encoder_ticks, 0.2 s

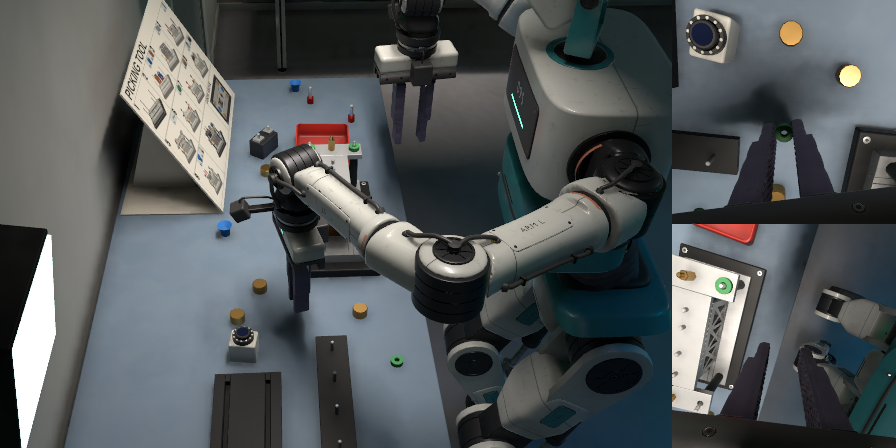R joints 115 30 -87 121 117 -92 -9, 309 -79 186, 0 0 -100, -98 -20 0, 32. L joints 94 38 -96 93 93 -87 -107, 495 184 43, 0 1 -100, 31 -95 -1, 18. Torso joints 330. Base. Camera 453 1086 981, -1 -76 -65, -100 0 2
3359,2389,1062,3423,3379,998,1942,32,3116,2479,958,3107,3101,1062,828,18,330,0,0,2048

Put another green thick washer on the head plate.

3359,2389,1062,3423,3378,998,1942,32,3154,2446,989,3098,3138,1010,853,0,330,0,0,2048
